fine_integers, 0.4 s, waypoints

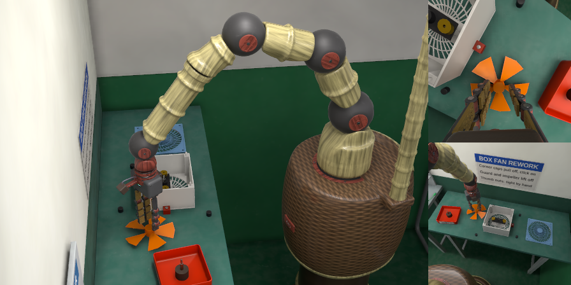R 614 -126 57, 0 1 -100, -32 95 1, 41. Base. Camera 962 1227 1344, -31 -75 -59, -92 38 0
61360,-12589,5668,-5146,30977,97,4071,0,0,0

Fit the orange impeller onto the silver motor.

61570,-12664,4847,-5012,31005,101,4072,-9,1,0
